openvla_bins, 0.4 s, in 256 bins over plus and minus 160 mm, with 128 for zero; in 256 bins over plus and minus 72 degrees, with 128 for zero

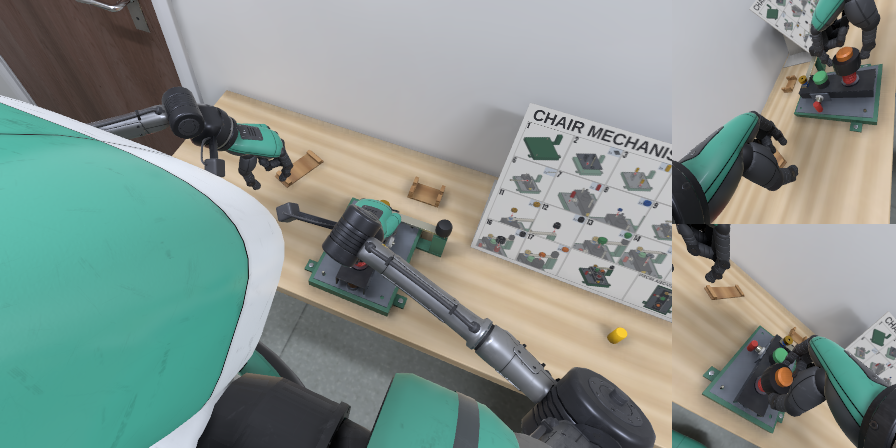R 45 33 826, 1 54 84, 36 -79 50, 29, tips 15 16 125, 15 75 125, 6 43 73, -10 40 65, -21 39 59. L -124 -83 888, 1 54 84, -93 31 -18, 21, tips 15 -21 124, 15 -72 125, 6 -44 75, -10 -40 66, -21 -39 60. Base. Camera 1664, -1 -54 -84

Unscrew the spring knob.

127 128 129 127 87 62 32 128 134 126 129 122 126 128 128 126 128 128 126 129 129 126 128 128 128 128 128 128 57 128 128 128 128 128 128 128 128 128 128 128 128 128 128 128 128 128 128
